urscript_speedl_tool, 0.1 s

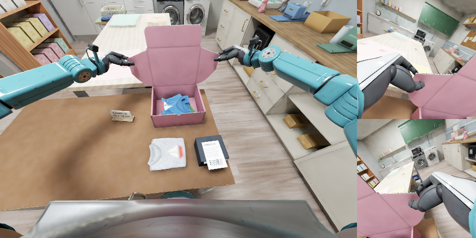R 189 299 585, -88 42 23, 25 0 97, 6, tips 16 31 124, 16 61 125, 7 43 74. L -226 299 545, 82 42 39, 43 0 -90, 6, tips 16 -31 124, 16 -61 125, 6 -44 75. Base. Head 0 54. Camera 1364, 0 81 58, 100 0 0

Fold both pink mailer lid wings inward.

speedl(in_tool([0.000, 0.000, 0.000, 0.00, 0.00, 0.00]), a=5) # right
rq_move(253) # right
set_thumb([0.000, 0.010, 0.000]) # right
set_index([0.000, -0.017, 0.000]) # right
set_middle([0.000, 0.000, 0.000]) # right
speedl(in_tool([0.000, 0.000, 0.000, 0.00, 0.00, 0.00]), a=5) # left
rq_move(252) # left
set_thumb([-0.005, -0.017, 0.000]) # left
set_index([0.000, 0.013, 0.000]) # left
set_middle([0.000, 0.000, 0.000]) # left
set_base([0.000, 0.000, 0.00])
set_head([0.00, 0.00])
